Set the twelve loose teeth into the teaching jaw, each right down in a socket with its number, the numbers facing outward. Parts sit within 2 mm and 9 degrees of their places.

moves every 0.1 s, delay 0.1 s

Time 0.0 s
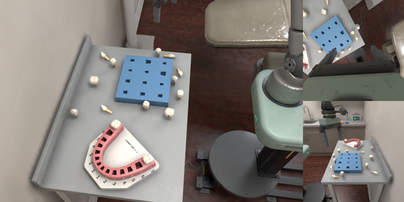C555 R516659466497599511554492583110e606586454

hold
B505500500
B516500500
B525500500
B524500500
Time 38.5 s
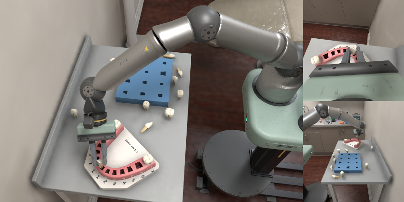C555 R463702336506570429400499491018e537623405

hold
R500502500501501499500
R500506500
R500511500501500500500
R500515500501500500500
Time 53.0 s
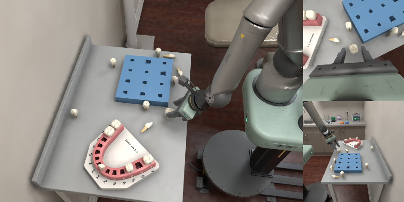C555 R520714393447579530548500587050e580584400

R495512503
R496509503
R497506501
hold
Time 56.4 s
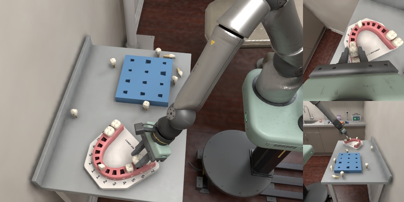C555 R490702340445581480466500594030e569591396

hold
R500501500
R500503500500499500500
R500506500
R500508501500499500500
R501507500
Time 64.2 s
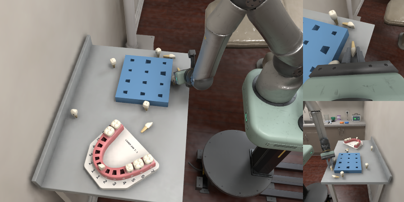C555 R534724449479567571596500529017e563594404

R500473500
R499467500
R497466496499500499500
R493470490496500498500
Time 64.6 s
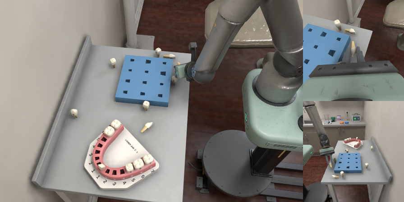C555 R534711448478568571596500529017e577584407

R485479479492500496500
R478487468489500495500
R471493460486499494500
R469496456484499493500
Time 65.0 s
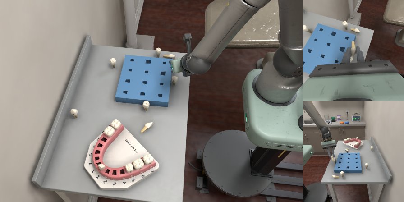C555 R526702437483578561596498529017e584581409

R468497455483499492500
R468497454483499492500
R468497454483499493500
R468497454482499493500
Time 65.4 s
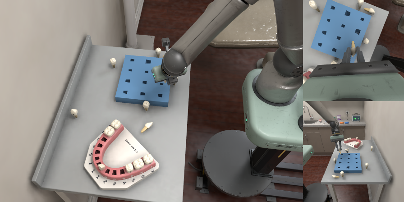C555 R512700417492592539595495531017e577584411

R468497455482499493500
R468497455483499493500
R468497454483499494500
R468497454483499494500
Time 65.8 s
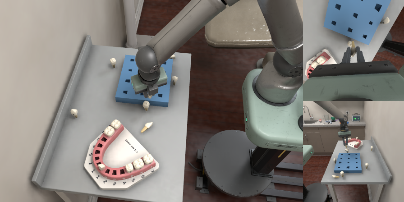C555 R497699396502599513594493535017e565591414

R469497455483499494500
R469497455482499494500
R468497455482499494500
R468496455482499494500
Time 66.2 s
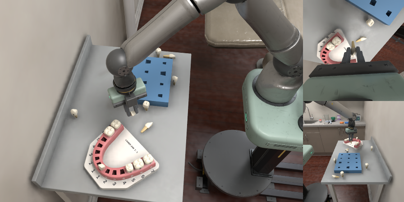C555 R481697373513598483592495538017e550604415

R468497454483499495500
R468497455483499495500
R469498456483499495500
R471500459484500495500
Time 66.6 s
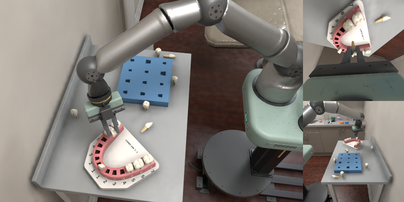C555 R468695355520590462591497541017e536625411

R478506467488500496500
R484513477491500498500
R491516487495500499500
R497516495498500500500
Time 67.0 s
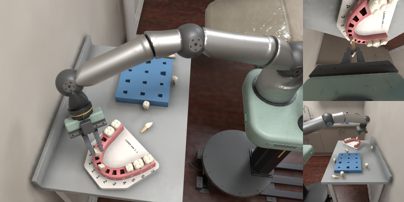C555 R459698343525581447591500542017e529644404

R500512498
R500506501
R500503500
R500502500
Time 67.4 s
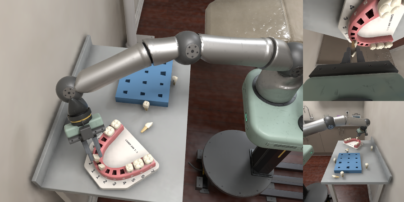C555 R459703342525581446591500542017e529645404

hold
hold
R500502500
R500505500
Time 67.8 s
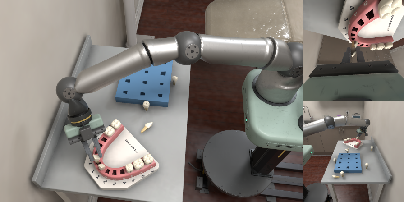C555 R459703342525581446591500542017e529645404

R500511501501501499500
R500515501
R500515500
R500513500
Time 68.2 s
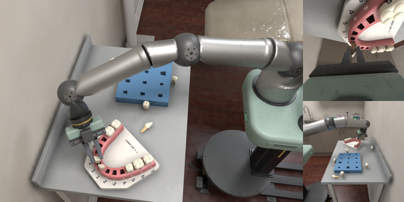C555 R459709342525581447591499541017e528648404

R500510500
R500506500
R500503500
hold
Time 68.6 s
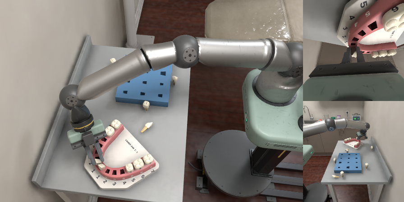C555 R459712342525581447591499541017e528649404

hold
hold
R500499500500500500510
R500499500500500500507
R500500500
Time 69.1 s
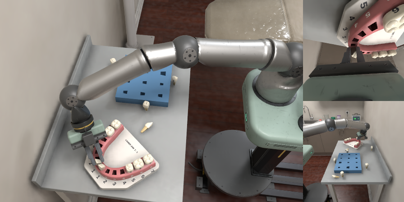C555 R459712342525581447591499541024e528649404

hold
hold
hold
R499494504
R498488509500501500500
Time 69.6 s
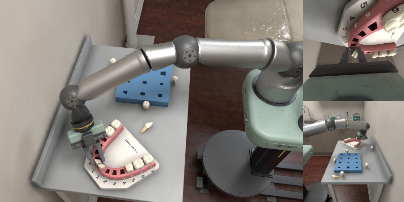C555 R459712342525581447591499541024e528648405

R501485516501505501500
R507485521501509501512
R515489524501514502500
R521496523501518502500
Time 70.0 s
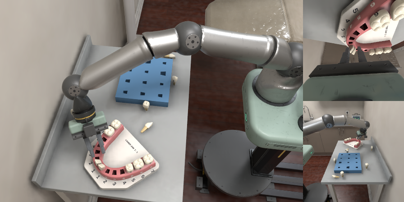C555 R462705351516582445596500528036e533632416

R526499525501520502500
R532501528499523502500
R536503531498527502500
R539503533497528502500
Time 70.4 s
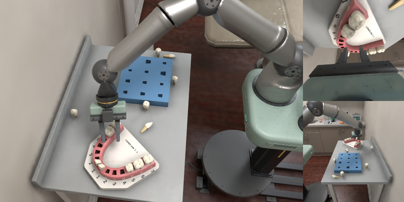C555 R475705364492581443600504492036e548609431

R539504532495528502500
R539504533493528502500
R538505533493527502500
R536507531492525502500
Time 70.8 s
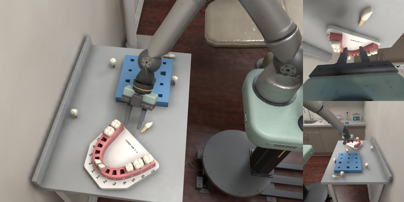C555 R492707378464575445586505450036e565600451

R531509527492521502500
R522512521493515502500
R514515512495510501500
R505515504497505500500
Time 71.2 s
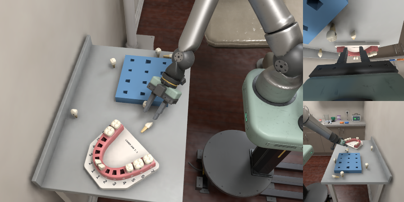C555 R503711387449569448572501431036e572615476

R500513499
R498509498500500500500
R498505499
hold
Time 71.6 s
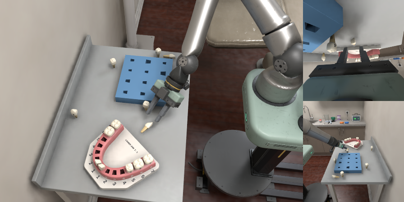C555 R503716387448568448570500429036e569620478

hold
hold
R499503498
R497506497499500501500
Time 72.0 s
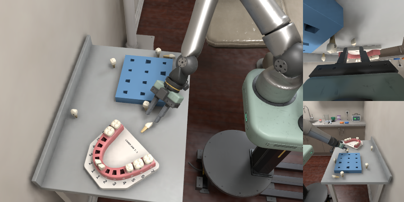C555 R502717386447568448570500429036e568621478

R496510495499499502500
R495513494499499501500
R494514494
R494512495499500501500
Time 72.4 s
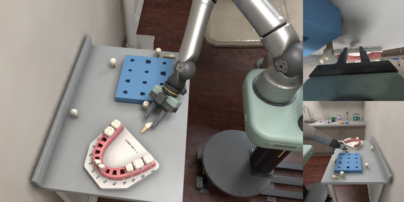C555 R500722384447566447571500429036e564629480

R496508496
R498505498
R499502499
hold
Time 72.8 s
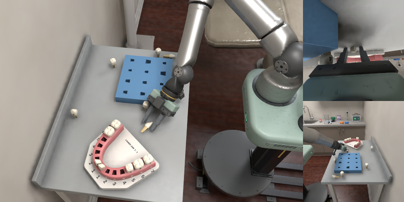C555 R499724383446565446571500429036e562633481

hold
R500500500500500500480
hold
hold
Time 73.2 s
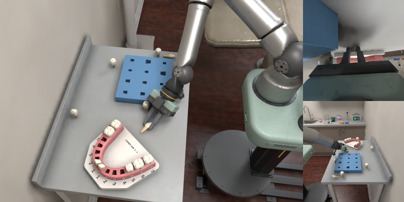C555 R499724383446565446571500429019e562633480

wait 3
R500492500500500499497
R499484499499501498500e505482494
R496480496497504494500e504478490
R491480492493508489500e501473482
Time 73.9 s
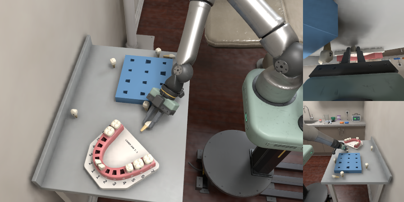C555 R498718382448567446569495427019e563626478

R487484488489512484500
R483489485487516479500
R481493484487518476500
R482494483487518475500
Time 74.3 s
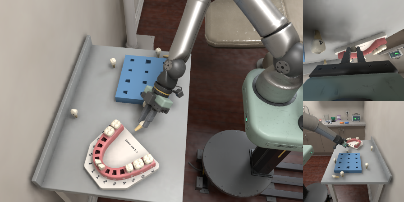C555 R491713376457571445544463418019e560612462

R481492484488519476500
R480491484489519477500
R481491483490519477500
R482492484491520475500
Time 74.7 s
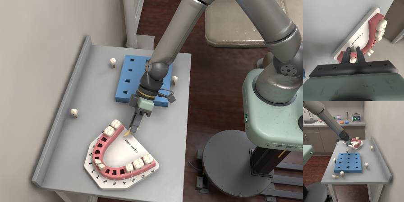C555 R482710368467575442502439420019e557599429

R482493484492521474500
R481494484493521474500
R481494484494521475500
R481494483494522475500
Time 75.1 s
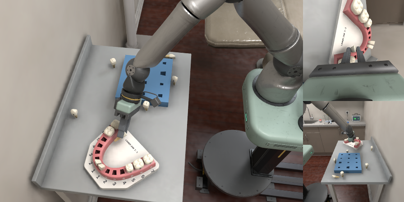C555 R474706361480579442454440435019e553601412

R481494483495522475500
R481494484496522474500
R482493484497523474500
R482493484498523475500
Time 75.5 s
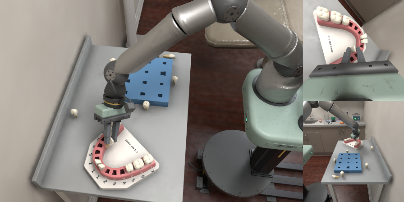C555 R467704355490581442420459457019e547609401

R482494484499521476500
R483496485500519478500
R487499489500516483500
R492502492500511489500
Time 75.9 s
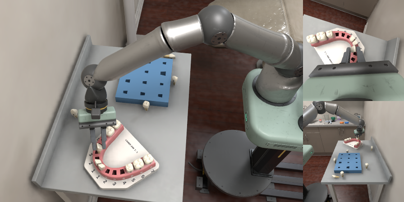C555 R459701348502582443401494488019e541621394

R495504496500506494500
R498505499
hold
hold
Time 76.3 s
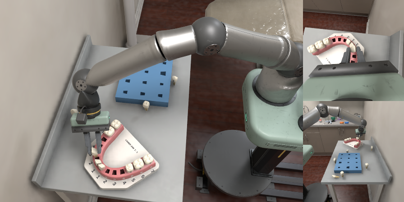C555 R457703347503582443400499493019e539624394

hold
R500503500501500499500
R500506500
R500511499501499499500
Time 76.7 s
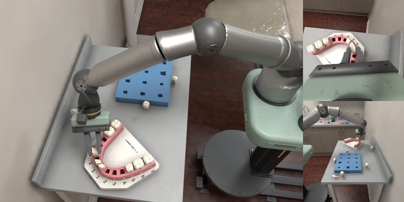C555 R457704347504582443400500493019e539625393

R500514500501499499500
R500515500
R500514500
R500511500
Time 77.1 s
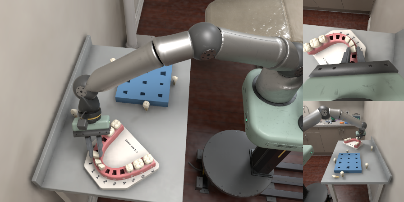C555 R458711347506583444400501492019e537628393

R499506500
R500502500
hold
hold
R500501501501500500506
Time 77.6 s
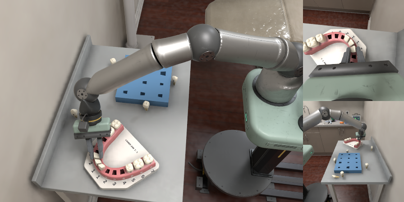C555 R457712346505583444400501492019e537629393

hold
hold
hold
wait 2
R500493504
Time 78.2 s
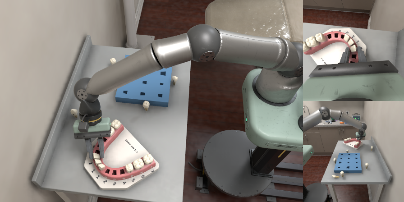C555 R457712347505583445400501492025e537629393

R500486510
R505482519500502500500
R512483528500504500515
R520486535499507500500
